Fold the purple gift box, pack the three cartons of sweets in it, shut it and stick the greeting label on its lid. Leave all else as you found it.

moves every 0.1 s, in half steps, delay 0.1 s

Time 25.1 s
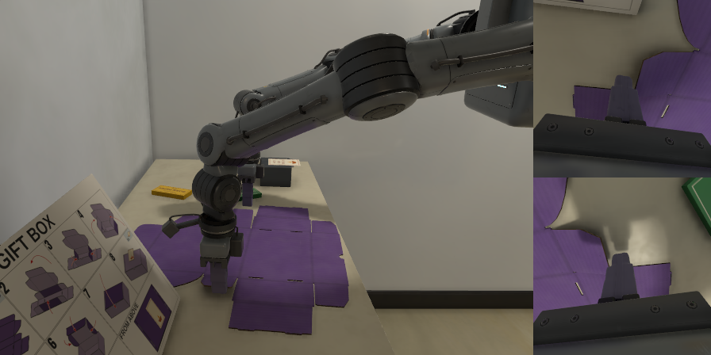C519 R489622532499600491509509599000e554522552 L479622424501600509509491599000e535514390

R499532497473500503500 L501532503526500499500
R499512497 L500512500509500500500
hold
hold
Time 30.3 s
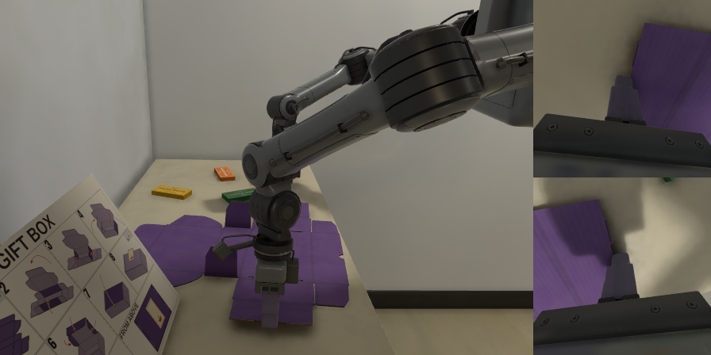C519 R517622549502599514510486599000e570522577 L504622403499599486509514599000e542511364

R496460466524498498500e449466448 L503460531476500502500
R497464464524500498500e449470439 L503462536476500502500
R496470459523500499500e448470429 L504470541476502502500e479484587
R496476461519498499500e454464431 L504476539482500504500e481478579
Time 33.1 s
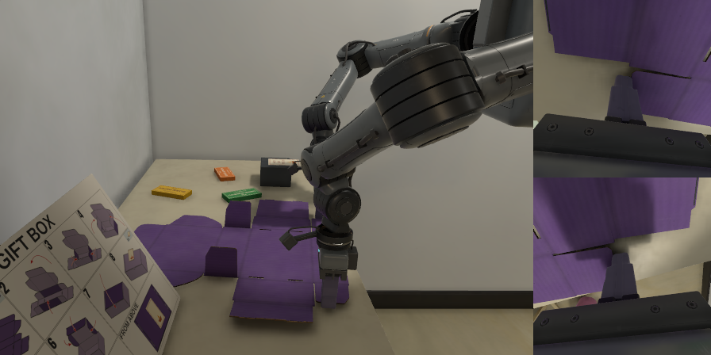C519 R543626525501600506509494599000e569517578 L533626422500600494509506599000e543516364

R497456477524500498500e441470433 L501456519476500502500e469474576
R497456473527500497500e443474422 L501456526473500503500e468468590
R495460468527500497500 L502460533474500501500
R497466469522500498500 L503466531478500502500
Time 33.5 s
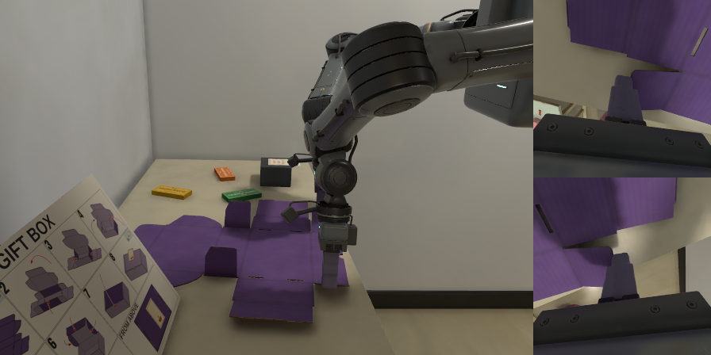C519 R542616522503596527509473596000e558511565 L533616425498596473509527596000e536510380

R499478493504500500500 L501480507496500500500
R502494522483500502500 L498494478516500500500
R505516532467500502500 L498514467533500498500
R505532528457500503500 L500530472543500497500
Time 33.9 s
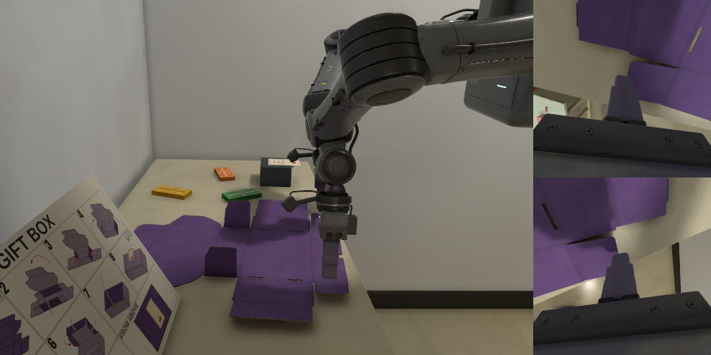C519 R542613522503597525509475596000e556509562 L533613424498597475509525596000e535508384

R504540525454500504500 L500538475546500496500
R502540524451500505500 L501542478549500495500
R500546512451500505500 L500548488549500495500
R501548498456500505500 L500548500543500497500
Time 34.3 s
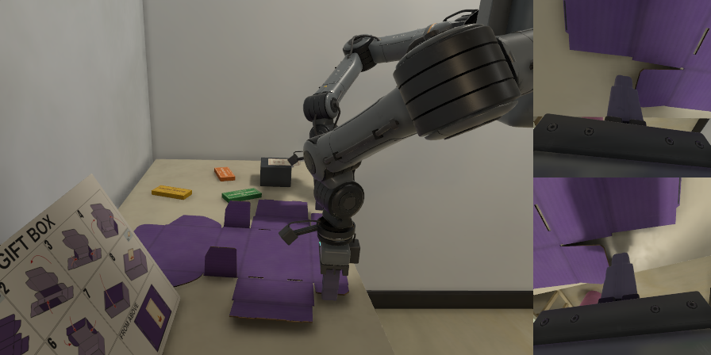C519 R543622528500600490509510599000e575512584 L533622419502600509509491599000e546511356

R499532497473500503500 L499532502528500500500
R498510499
R497500498497500501500
hold
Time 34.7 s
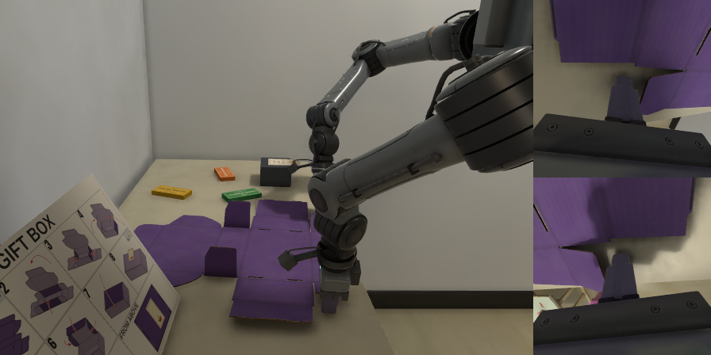C519 R543627527498597474509526596000e584516590 L533627420502597526509474596000e554516346

R501500498 L501500503501500498500
R499494490495500502500 L502494513505500498500e497494501
R495486481487498502500e504492505 L502486524512500500500
R495472472478498502500 L505472532522500498500
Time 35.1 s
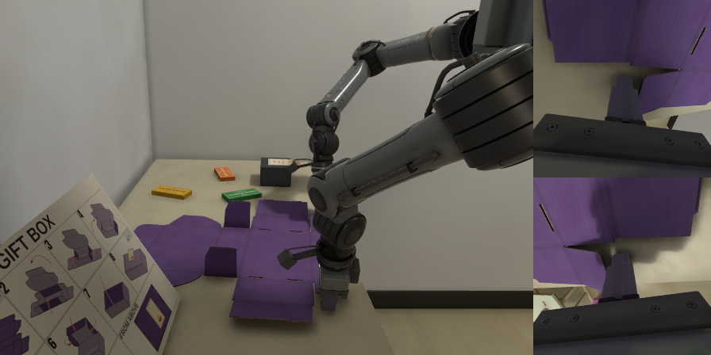C519 R542626525497596471508529595000e584516591 L533626422503596528509471595000e554516346

R495458463474500501500 L505460540527500497500
R496458445481500501500 L505456556519500499500
R494464428 L507464573
R491476422 L506476579
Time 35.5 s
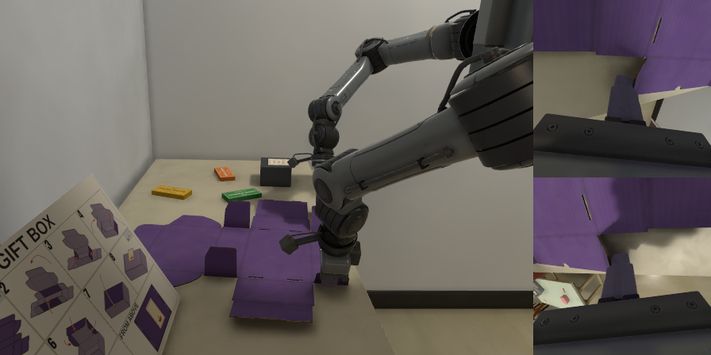C519 R541618516497591458508542590000e586514592 L534618432504591542508458590000e556515343

R492490420 L505490581
R496510425 L506510575
R496524434 L505524565e470524557
R495532451 L505532549e479522546
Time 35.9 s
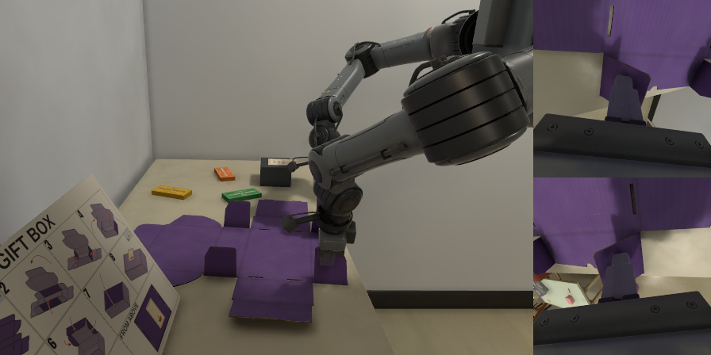C519 R540618499497591458508542590000e577517585 L535618448504591542508458591000e549518354

R496534466e477520471 L504534534e488522534
R498534478e485518478 L503534520
R501524487e492514486 L502524513
R500484491e497492501 L501484507
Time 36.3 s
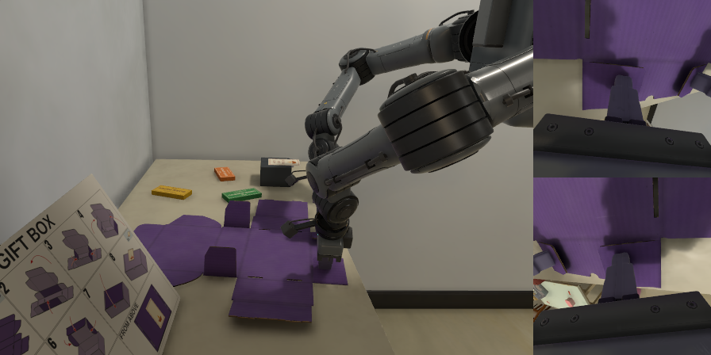C519 R539625492497591458508542590000e572522578 L536625455504591542508458590000e545522362

R500442496e500470512 L501442507
R497422498e502460517 L497422505
R498420499e503460515 L498420503
R500420496e502460513 L501422503
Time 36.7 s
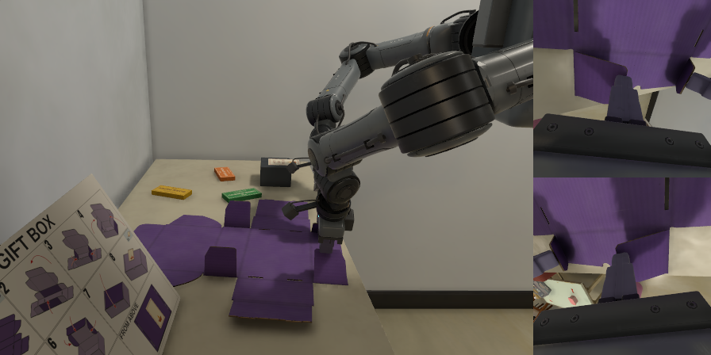C519 R539613491496591458508542590000e572517580 L536613456503591542508458590000e544518361

R500428496e501464510 L501428503
R499456497e500480504 L502456501
Re499490502
L502500501
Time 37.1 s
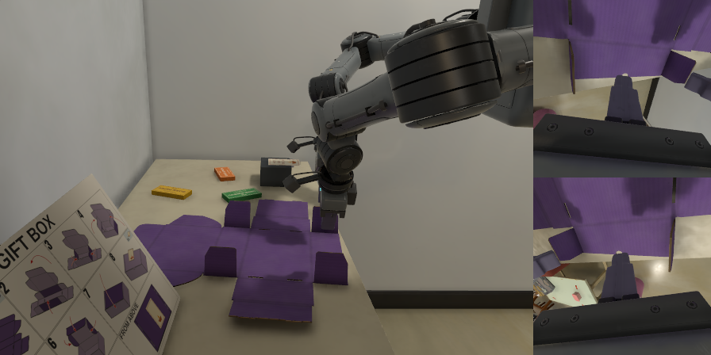C519 R539600491496591458508542590000e572510582 L536600457503591542508458590000e544510359

hold
hold
R500500500
R503500495500506500500 L491500500501494498510
